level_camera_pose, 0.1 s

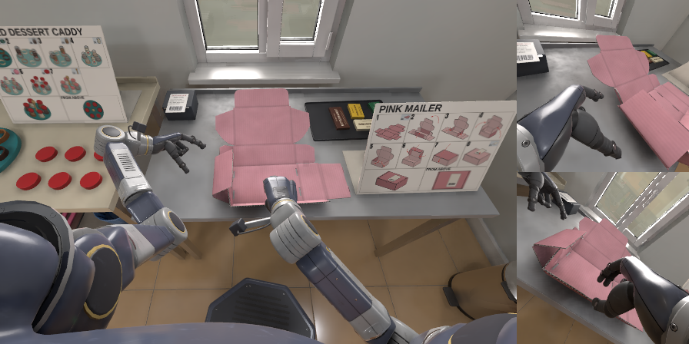R 35 552 275, -2 97 25, -8 -25 96, 31, tips 15 24 124, 24 70 125, 6 70 125, -10 40 66, -21 39 59. L -214 582 443, 71 65 -27, -27 -11 -96, 96, tips 15 12 123, 23 -104 125, 6 -107 125, -10 -40 66, -22 -39 60. Base. Head 10 57. Camera 1429, 0 84 55, 100 0 0
R509638319498597525492475596031t500500500i500500500m500500500r500500500l500500500 L446645361571565473473489404096t500500500i500500500m500500500r500500500l500500500 B500500500 E500500

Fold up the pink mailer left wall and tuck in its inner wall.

R507641318499597526495474596029i500499500m500499500 L449651364571564470472486405096i500498499m500501500r500500499
